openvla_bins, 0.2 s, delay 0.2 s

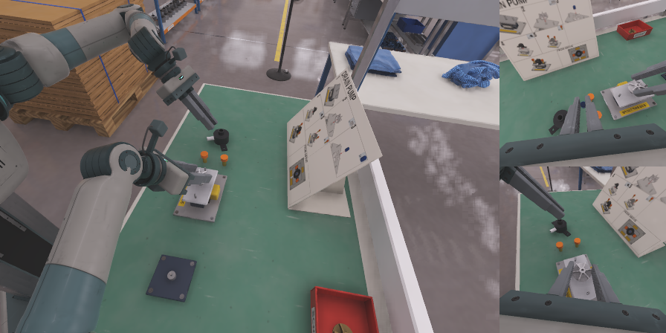R -137 19 617, 35 8 93, 80 49 -34, 44. L -120 -134 701, 57 69 45, -34 69 -64, 13. Base. Camera 590, 8 -66 -75

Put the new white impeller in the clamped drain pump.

127 129 130 128 128 128 79 128 128 128 128 128 128 0 128 128 128
